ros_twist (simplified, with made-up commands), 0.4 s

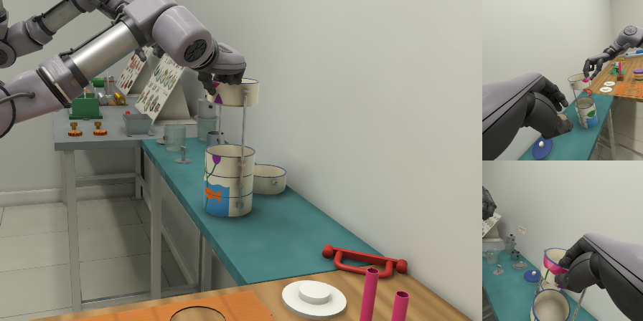R 476 -123 282, 19 57 -80, 80 38 46, 0, tips 15 39 124, 21 54 125, 5 51 125, -12 43 56, -28 40 51. L 399 161 325, 3 -53 -85, -73 56 -38, 25, tips 15 -27 124, 22 -67 126, 5 -67 125, -11 -40 66, -27 -37 59. Base. Camera 160 -1050 414, 37 89 -28, 93 -37 5

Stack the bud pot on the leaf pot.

right_twist: {linear: {x: 0.001, y: -0.002, z: -0.058}, angular: {x: 0.00, y: 0.00, z: 0.00}}
right_gripper: {position: 0.000}
right_thumb: {thumb_x: 0.000, thumb_y: 0.000, thumb_z: 0.000}
right_index: {index_x: 0.000, index_y: 0.000, index_z: 0.000}
right_middle: {middle_x: 0.000, middle_y: 0.000, middle_z: 0.000}
right_ring: {ring_x: 0.000, ring_y: 0.000, ring_z: 0.000}
right_little: {little_x: 0.000, little_y: 0.000, little_z: 0.000}
left_twist: {linear: {x: 0.000, y: 0.000, z: 0.000}, angular: {x: 0.00, y: 0.00, z: 0.00}}
left_gripper: {position: 0.025}
left_thumb: {thumb_x: 0.000, thumb_y: 0.000, thumb_z: 0.000}
left_index: {index_x: 0.000, index_y: 0.000, index_z: 0.000}
left_middle: {middle_x: 0.000, middle_y: 0.000, middle_z: 0.000}
left_ring: {ring_x: 0.000, ring_y: 0.000, ring_z: 0.000}
left_little: {little_x: 0.000, little_y: 0.000, little_z: 0.000}
cmd_vel: {linear: {x: 0.000, y: 0.000}, angular: {z: 0.000}}
